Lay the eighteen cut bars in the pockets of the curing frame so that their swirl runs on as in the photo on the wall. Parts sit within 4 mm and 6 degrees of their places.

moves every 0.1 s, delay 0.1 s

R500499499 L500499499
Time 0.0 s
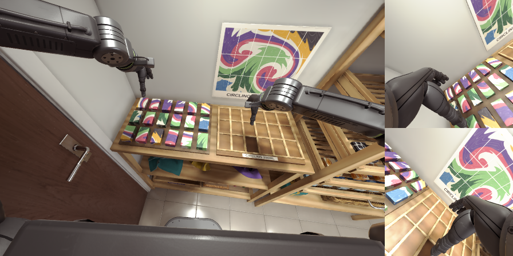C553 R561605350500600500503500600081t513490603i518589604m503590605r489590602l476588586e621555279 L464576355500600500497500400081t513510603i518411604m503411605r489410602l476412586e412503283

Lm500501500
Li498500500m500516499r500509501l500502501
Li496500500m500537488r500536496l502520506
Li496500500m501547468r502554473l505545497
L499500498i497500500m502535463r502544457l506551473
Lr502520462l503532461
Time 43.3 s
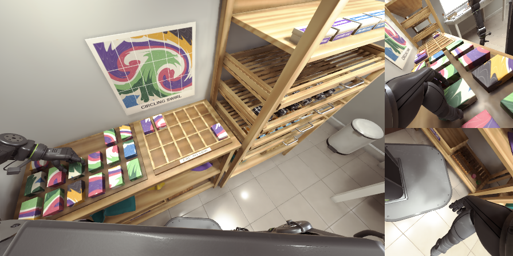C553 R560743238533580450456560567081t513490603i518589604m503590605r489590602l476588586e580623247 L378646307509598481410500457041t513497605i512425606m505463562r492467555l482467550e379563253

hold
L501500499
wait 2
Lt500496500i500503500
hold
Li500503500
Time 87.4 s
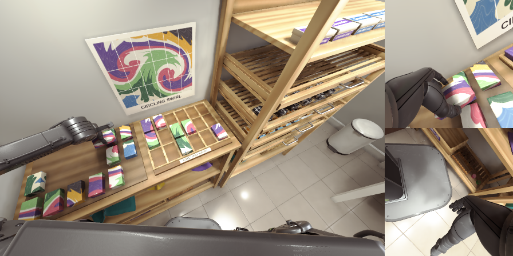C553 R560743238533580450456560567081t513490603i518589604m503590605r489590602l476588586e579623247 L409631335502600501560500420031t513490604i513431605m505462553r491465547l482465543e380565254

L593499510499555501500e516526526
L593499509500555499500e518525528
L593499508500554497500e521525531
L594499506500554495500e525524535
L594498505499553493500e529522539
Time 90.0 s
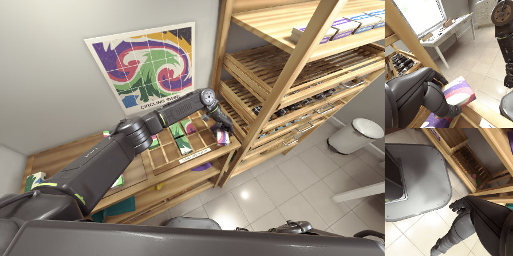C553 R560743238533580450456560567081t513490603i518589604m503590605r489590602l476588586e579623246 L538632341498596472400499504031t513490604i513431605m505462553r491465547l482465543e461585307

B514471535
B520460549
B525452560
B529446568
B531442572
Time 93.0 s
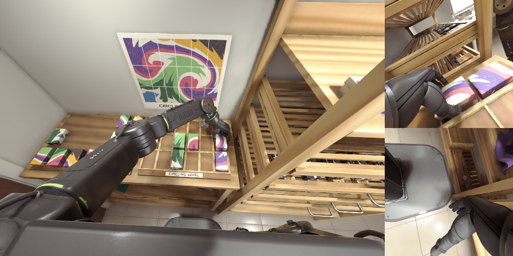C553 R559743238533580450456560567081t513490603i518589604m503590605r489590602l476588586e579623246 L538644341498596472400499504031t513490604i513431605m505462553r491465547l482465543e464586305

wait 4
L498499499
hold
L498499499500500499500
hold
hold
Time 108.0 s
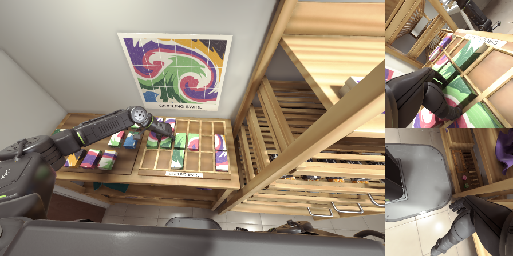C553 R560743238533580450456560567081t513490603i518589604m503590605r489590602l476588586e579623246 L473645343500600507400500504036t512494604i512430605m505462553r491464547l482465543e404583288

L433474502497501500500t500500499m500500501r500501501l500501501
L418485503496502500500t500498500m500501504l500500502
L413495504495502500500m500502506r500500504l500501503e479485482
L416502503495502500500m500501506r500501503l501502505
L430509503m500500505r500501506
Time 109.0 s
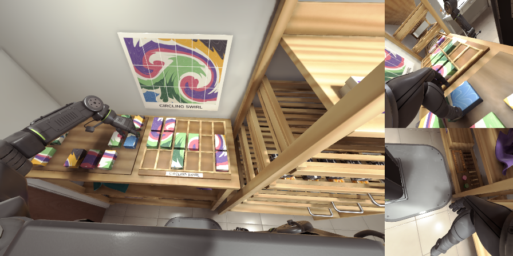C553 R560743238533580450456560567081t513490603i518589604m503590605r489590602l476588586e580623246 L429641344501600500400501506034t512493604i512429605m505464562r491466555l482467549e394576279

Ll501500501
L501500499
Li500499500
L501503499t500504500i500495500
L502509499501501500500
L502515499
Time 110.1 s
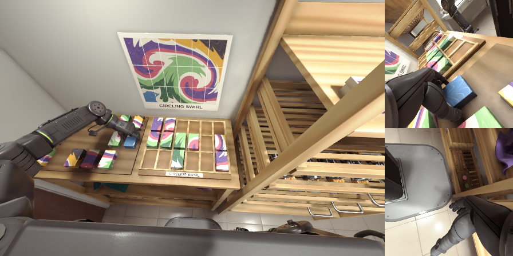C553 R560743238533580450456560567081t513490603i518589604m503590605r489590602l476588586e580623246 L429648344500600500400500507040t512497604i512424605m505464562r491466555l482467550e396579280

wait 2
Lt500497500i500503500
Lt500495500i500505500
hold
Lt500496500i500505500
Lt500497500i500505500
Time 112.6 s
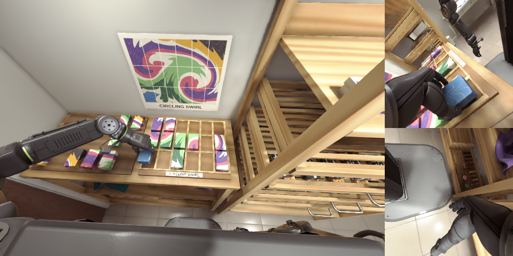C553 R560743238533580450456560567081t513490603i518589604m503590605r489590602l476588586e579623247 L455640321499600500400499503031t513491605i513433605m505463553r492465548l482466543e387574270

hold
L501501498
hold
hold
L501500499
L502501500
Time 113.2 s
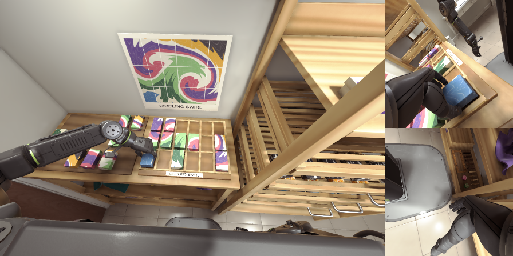C553 R560743238533580450456560567081t513490603i518589604m503590605r489590602l476588586e579623246 L456644320500600500400500503031t513491605i513433605m505463553r492465548l482466543e388576270

L503503500501500500500
L502504500
L501506499
L501506499
L501506499
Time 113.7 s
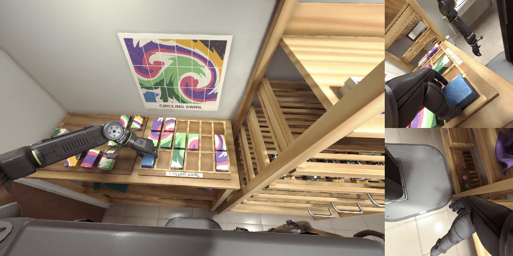C553 R560743238533580450456560567081t513490603i518589604m503590605r489590602l476588586e579623246 L456646320500600501400500503031t513491605i513433605m505463553r492465548l482466543e389576270

L501504500
hold
L500501499
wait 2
Lt501485498i501514498r500499499
Lt500493500i500506500
Lt500501500i500499500r500501500
Lr500501501
Lt500502500i500499500
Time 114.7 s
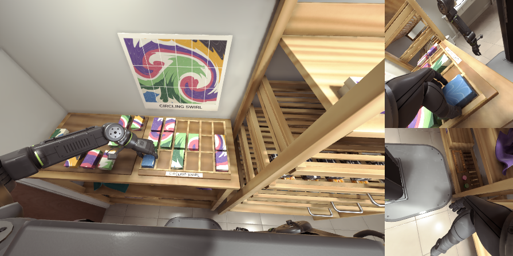C553 R560743238533580450456560567081t513490603i518589604m503590605r489590602l476588586e579623247 L456647320500600501400500503033t512492605i512431605m505463553r492465547l482466543e389577271

L499489500t500502500i500499500
L496473501
L479464507502500500500t500501500
L457464514503499500500t500499500
L436474519504499500500i500499500m500501502r500500501l500500501e484474483
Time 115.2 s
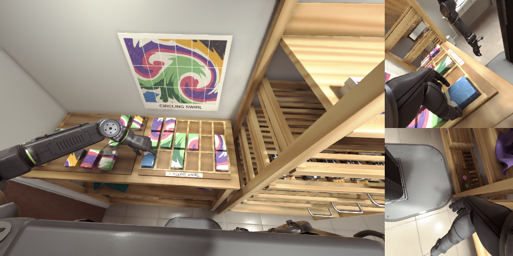C553 R560743238533580450456560567081t513490603i518589604m503590605r489590602l476588586e579623246 L453641321500600502400500503036t512494605i512429605m505463553r492466548l482466543e387575269

L421485522505499499500m500500505r500500503l500500503
L413493520506499499500m500500505l500501502
L408497515507499500500m500500505r500501505l501501504
L407498507507499500500m500500505
L406498499507499501500r500500504l500501503
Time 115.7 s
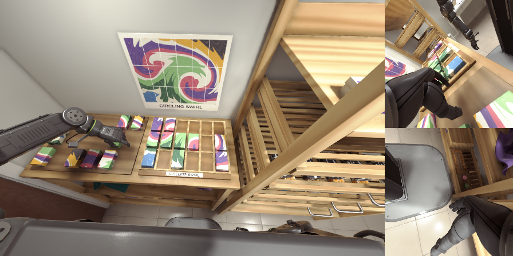C553 R560743238533580450456560567081t513490603i518589604m503590605r489590602l476588586e580623246 L422636329501600509400501502035t513493605i512429605m505463559r492466553l482467547e382566262

L407499490507499501500r500500502
L407499483507499501500m500500501l500500502
L412502478506499501500
L419505475505500501500
L435512477504500501500
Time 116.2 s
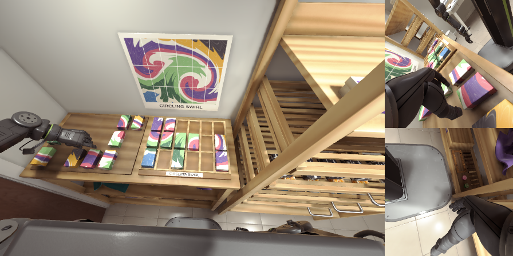C553 R560743238533580450456560567081t513490603i518589604m503590605r489590602l476588586e580623247 L387636324501598517400501501035t513493605i512429605m505463562r492467555l482467550e380562255

L453519481503500501500
L473519488
L487514493
hold
hold
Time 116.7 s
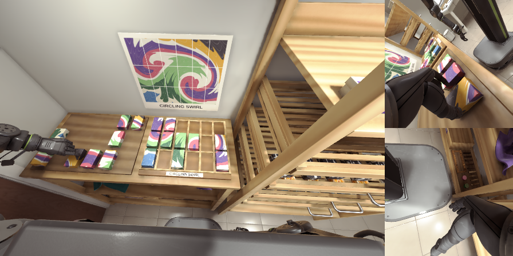C553 R560743238533580450456560567081t513490603i518589604m503590605r489590602l476588586e580623247 L371641319500598521400500501035t513493605i512429605m505463562r492467555l482467550e380565256

hold
hold
L501506499t500504500i500496500
L501512498
L501517498e504508508
L501518499
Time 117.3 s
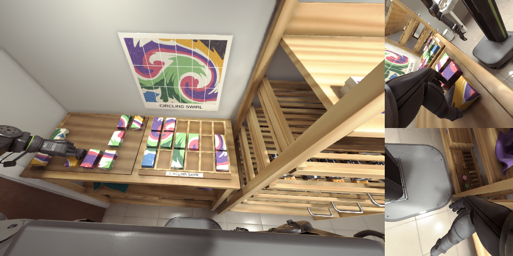C553 R560743238533580450456560567081t513490603i518589604m503590605r489590602l476588586e580623247 L371644318500598521400500501039t512496605i512425605m505463562r492467555l482467550e381566257

L501513499
L501507499
hold
hold
hold
Lt500498500i500503500
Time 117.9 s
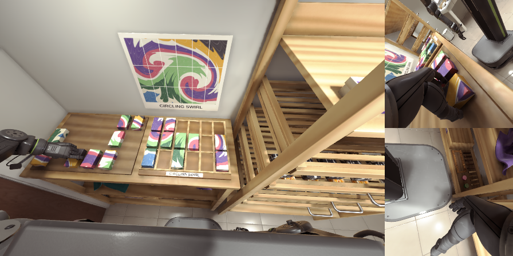C553 R560743238533580450456560567081t513490603i518589604m503590605r489590602l476588586e580623247 L371649318500598521400500501040t512497605i512425605m505463562r492467555l482467550e382569259

Lt500496500i500505500
Lt500496500
Lt500496500i500505500
Lt500497500i500505500
Lt500497500i500505500
Lt500499500i500502500
Lt501493500i501507500m500500499r500499499l500500499
Lt501486499i501513499m500500497r500500497l500500498
Lt501485498i502515498l501500498
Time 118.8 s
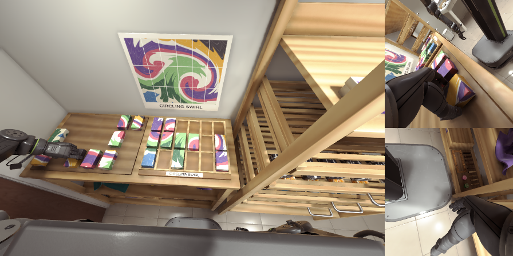C553 R560743238533580450456560567081t513490603i518589604m503590605r489590602l476588586e580623247 L371648318500598521400500501032t513492605i513432606m505463562r492466555l482467550e382569259

L501496499t501484498i502516498m500500497l501500498
L501483499t501484498i502516497m500500497r500500498l501500498
L505467500r500500498l500500498
L520456504m500500497r500500498l500500498
L539454508
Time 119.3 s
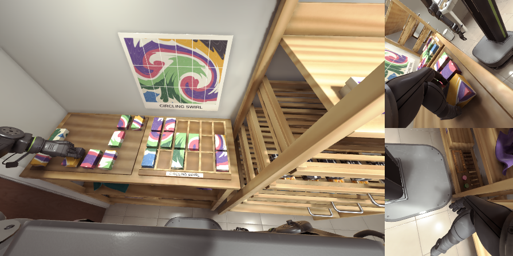C553 R560743238533580450456560567081t513490603i518589604m503590605r489590602l476588586e580623246 L372643319500598521400500501031t513491605i513433605m505463557r492467551l483467547e381566257

L560465514m500500498r500500498l500500498
L576478518m500500498
L585489520
L589495521m500499498r499499499l500499499
L590497521
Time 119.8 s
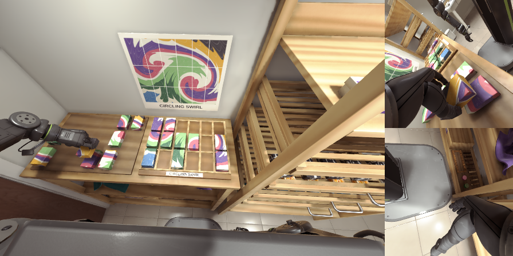C553 R560743238533580450456560567081t513490603i518589604m503590605r489590602l476588586e580623247 L395633325499598520400499501031t513491605i513433605m505463554r492467549l482467544e378558253

L591498521
L591498522501501499500e512521529
L591498522r500499499l500499499e516523535
L591498522e521524541
L591498522
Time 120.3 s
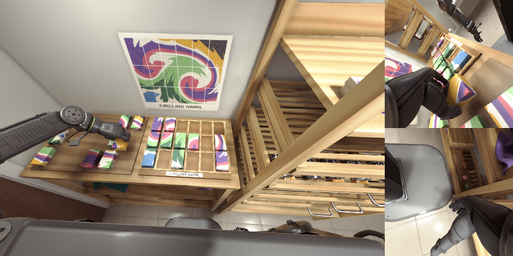C553 R560743238533580450456560567081t513490603i518589604m503590605r489590602l476588586e580623247 L429633334499598520400499501031t513491605i513433605m505462553r491465548l482465543e382565261

L591498521
L590498521
L590498521501501499500
L590498521e548520551
L590499521t502484498r500499499
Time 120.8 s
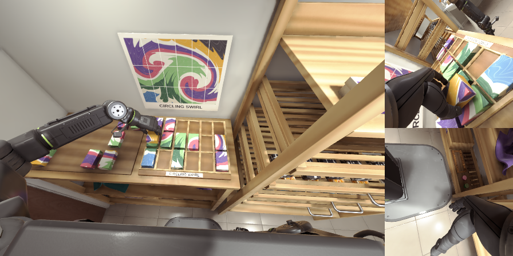C553 R560743238533580450456560567081t513490603i518589604m503590605r489590602l476588586e579623246 L463633344500598521400500502031t513491605i513433605m505462553r492465547l482465543e393575279

L590499521
L589499521
L589498521500501500500
L589499521
L589499521e581502533
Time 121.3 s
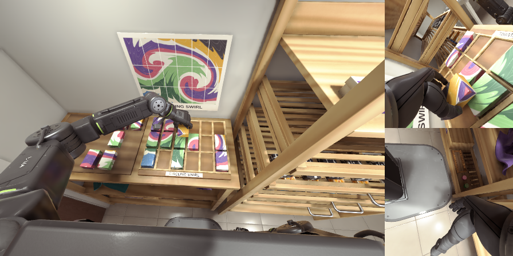C553 R560743238533580450456560567081t513490603i518589604m503590605r489590602l476588586e580623246 L497633353501598520400500503031t514491605i513433605m505462553r492464547l482465543e415581297

L589500520e585498527
L587501520
L580509518
L568518515
L547528510
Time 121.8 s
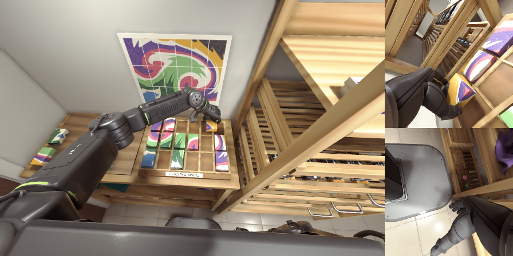C553 R559743238533580450456560567081t513490603i518589604m503590605r489590602l476588586e579623246 L530634362500598520400500503031t514491605i513433605m505462553r492464547l482465543e447582308

L525533505e546503493
L509527501e525502495
hold
L498506499501500500500
hold
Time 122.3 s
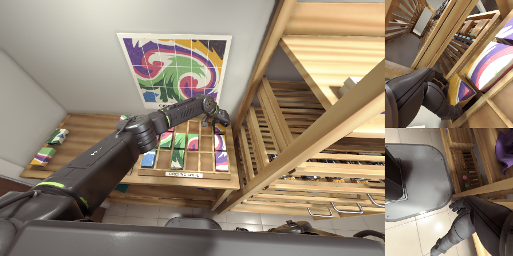C553 R559743238533580450456560567081t513490603i518589604m503590605r489590602l476588586e579623246 L539644364501598520400500503031t514491605i513433605m505462553r492464547l482465543e466583307

L499500499
hold
hold
hold
L498500499501501500500
L497501500
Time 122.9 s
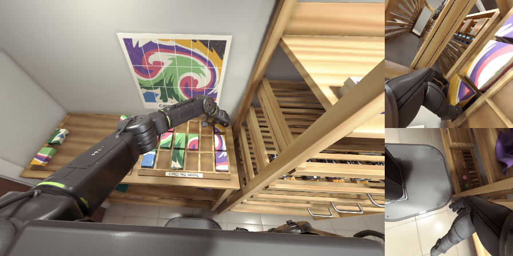C553 R559743238533580450456560567081t513490603i518589604m503590605r489590602l476588586e579623246 L539645364500598521400500503031t514491605i513433605m505462553r492464547l482465543e466583307

L497503500e502499500
L498505499t500484498e503498500
L499506499e504499500
L499506499e505500499
L499504499
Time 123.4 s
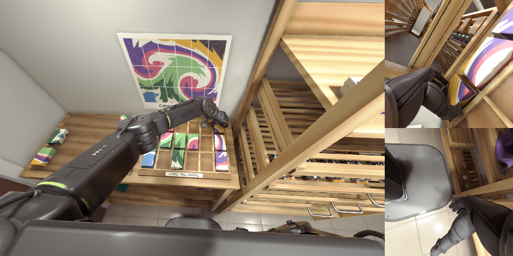C553 R559743238533580450456560567081t513490603i518589604m503590605r489590602l476588586e579623246 L539647364500598521400500504031t514491605i513433605m505462553r492464547l482465543e466582307

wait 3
Lt500488499i500511499
L499500499t500497500i500503500
Lt500501500i500499500
Lt500501500
Lt500502500i500498500
hold
L499496498
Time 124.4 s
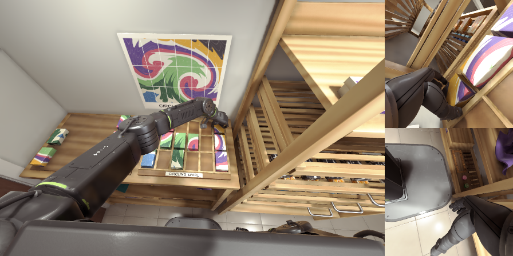C553 R559743238533580450456560567081t513490603i518589604m503590605r489590602l476588586e579623246 L539648364500598521400500504035t513494605i513431605m505462553r492464547l482465543e467583307

L497483498500499500500
L491470497499497500500t500499500i500499500m500501502r500500501l500500501
L472464492498488500500m500501505r500501503l501502502
L451467486496479499500m500501506l500502504
L432477480494469499500m500500505r500501505l500501504
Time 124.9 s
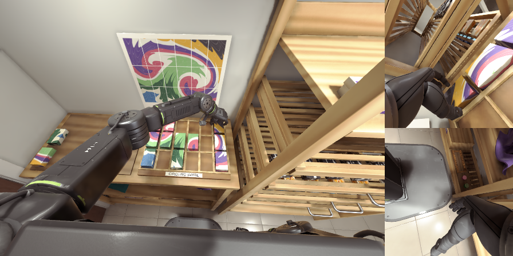C553 R559743238533580450456560567081t513490603i518589604m503590605r489590602l476588586e578623246 L535640363499598521400499498035t513493605i513429605m505463556r492465549l482466544e460580309

L421487476492462497500m500500504
L416494474492456497500m500500503e412494482
L414498473492452496500r500500502l500500501e417500472
L415499474493449495500m500500502l500500501e424504465
L416499475493448494500m500500501r500500502l500500501
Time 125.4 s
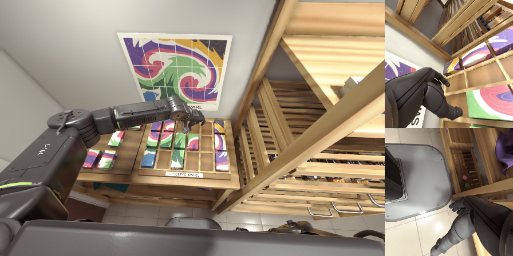C553 R560743238533580450456560567081t513490603i518589604m503590605r489590602l476588586e579623246 L505635354494599509415500448035t513493605i513429605m505463561r492466553l481467548e426576305

L418499477494447494500l501500501
L419499477495447494500
L420500477497446494500r500500501
L421500477498446494500l500500501
L421500477499447494500
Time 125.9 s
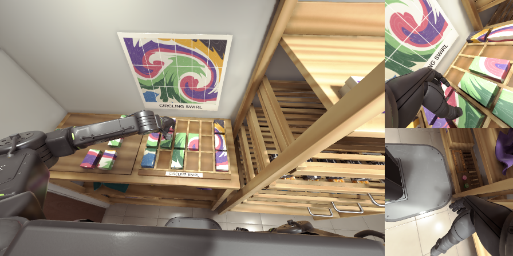C553 R560743238533580450456560567081t513490603i518589604m503590605r489590602l476588586e580623246 L475635345500600500468500405035t513493605i513429605m505463562r492466555l482467549e403579289

L421500477500447494500e465490458
L421500476501447494500e468486460
L421500475502447494500
L420499475503447494500
L418499474503447494500
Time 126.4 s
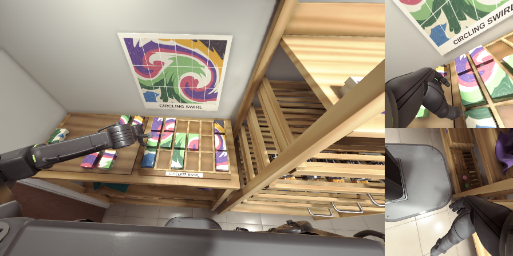C553 R560743238533580450456560567081t513490603i518589604m503590605r489590602l476588586e579623246 L445635336509600504537500407035t513493605i513429605m505463562r492466555l482467550e389576272

L416499473505447494500
L415500472505447495500
L414500471506449496500
L415501472507452497500
L420504473507458498500
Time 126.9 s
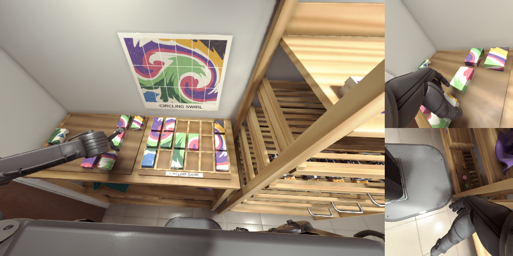C553 R560743238533580450456560567081t513490603i518589604m503590605r489590602l476588586e580623247 L414635326511598517587499451035t513493605i513429605m505463562r492466555l482467550e381567257

L430508476506465499500
L446515481504474500500
L463519487503483500500
L479516492
L490509496501496501500
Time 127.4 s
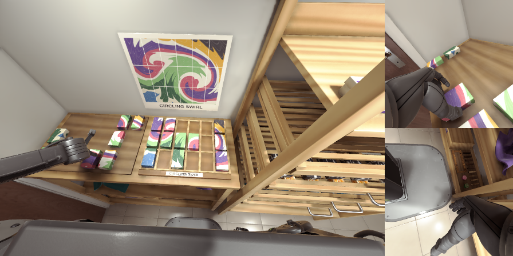C553 R560743239533580450456560567081t513490603i518589604m503590605r489590602l476588586e580623247 L390640319504596527599499489035t513493605i513429605m505463562r492466555l482467550e378559250

hold
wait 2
Li500499500
L503501499t500504500i500495500
L505503499
L506506498
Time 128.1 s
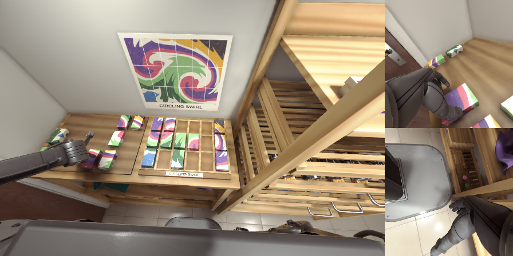C553 R560743238533580450456560567081t513490603i518589604m503590605r489590602l476588586e580623247 L389642318502596527600500491036t513494605i513428605m505463562r492466555l482467550e378560250

L504510498
L503514499
L501516499
L501512499
hold
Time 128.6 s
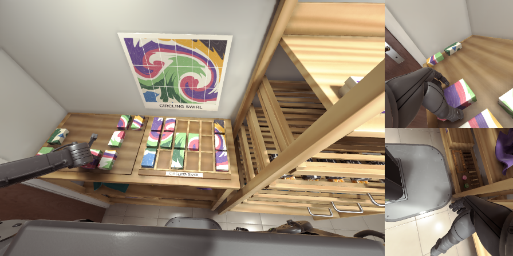C553 R560743238533580450456560567081t513490603i518589604m503590605r489590602l476588586e580623247 L390646318502596527600500491041t513497605i513425605m505463562r492466555l482467550e379563251

L501502499
hold
hold
Lt500497500i500503500
Lt500495500i500505500
Li500505500
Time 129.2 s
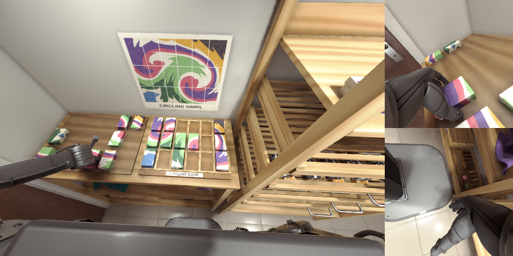C553 R560743238533580450456560567081t513490603i518589604m503590605r489590602l476588586e580623247 L390648318502596527600500491039t513496605i513426605m505463562r492466555l482467550e379564252

Lt500496500i500505500
Lt500497500i500505500
Lt500497500i500501500
Lt500498500i500503500
Lt500492499i500509499m500500498r500500498l500500499
Lt501486499i501515499m500500497l501500498
Li502515498r500500497
L501497499t501484498i502517498m500500497l501500498
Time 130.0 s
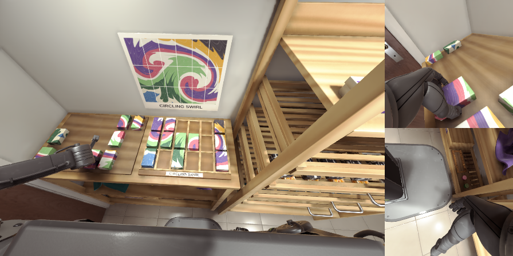C553 R560743238533580450456560567081t513490603i518589604m503590605r489590602l476588586e580623247 L390648318502596527600500491031t513491604i513432605m505463560r492466554l482467549e379564252

L500484499t501483498r500500498l500500498
L503469500500502500500m500500497r500500498l500500498
L516457507500508500500r500500498l500500498
L534454514500517500500
L554464524500528500500m500500498r500500498l500500498
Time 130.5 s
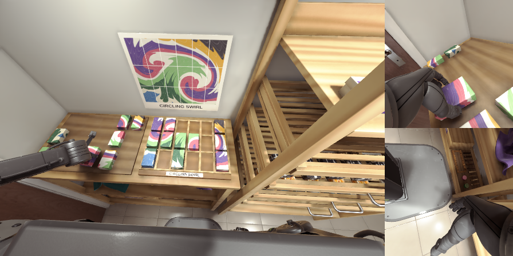C553 R560743238533580450456560567081t513490603i518589604m503590605r489590602l476588586e580623247 L392640319503596527599500487030t513491605i513432606m505463556r492466551l482467546e378560250

L568478529500537500500
L577490532500545500500e507519520
L580496531501550500500m500499498r500499498l500499499e508518522
L579498528501553499500e509516522
L577498524501554499500
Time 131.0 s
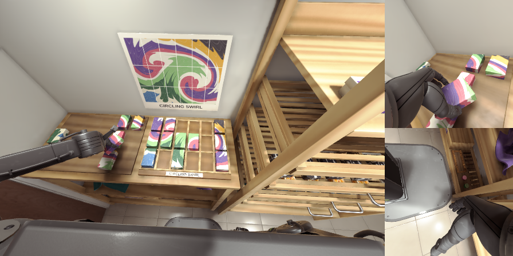C553 R560743238533580450456560567081t513490603i518589604m503590605r489590602l476588586e580623247 L418633330516596521580500439031t513491605i513432606m505463554r492465548l482466544e380564255

L574498520500554499500
L572498516501554499500
L571499511501554499500r499499499l500499499
L570499508501554499500
L569499503501554499500
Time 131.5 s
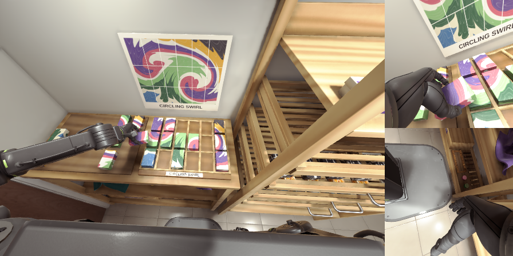C553 R560743238533580450456560567081t513490603i518589604m503590605r489590602l476588586e579623247 L446633337526596505520499402031t513491605i513432606m505462553r492465547l482465543e383570264

L569499500501554499500
L570498495501554499500
L570498491501554499500e529502545
L572498486500554499500
L573498482500554499500
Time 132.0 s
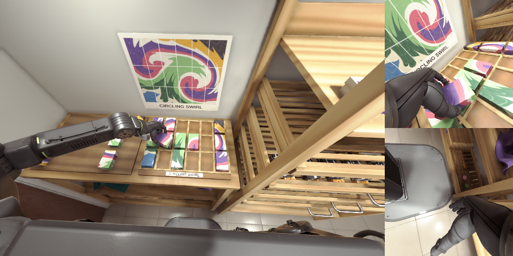C553 R560743238533580450456560567081t513490603i518589604m503590605r489590602l476588586e579623246 L472633336523596486451499413031t513491605i513432606m505462553r491464547l482465543e391573277

L576498477500554499500
L578499472500553499500
L581499466500552499500
L581501463500550499500
L574509463500543499500
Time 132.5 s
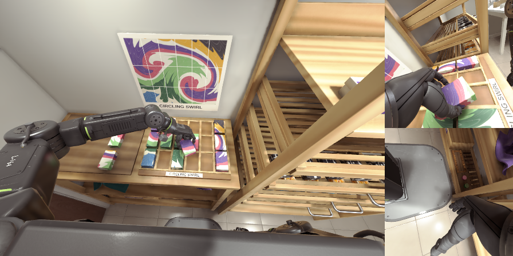C553 R560743238533580450456560567081t513490603i518589604m503590605r489590602l476588586e579623246 L501633327509596474406499466031t513491605i513432606m505462553r491464547l482465543e409576295

L563518467500535499500e565517523
L543528476500522499500
L523532486500512500500
L509525494
hold
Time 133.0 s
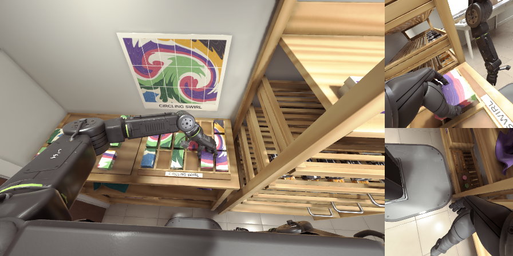C553 R559743238533580450456560567081t513490603i518589604m503590605r489590602l476588586e579623246 L520642318499596472400500503031t513491605i513432606m505462553r491464547l482465543e431583304

Lt502483498
hold
L499500499
hold
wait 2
L499499499
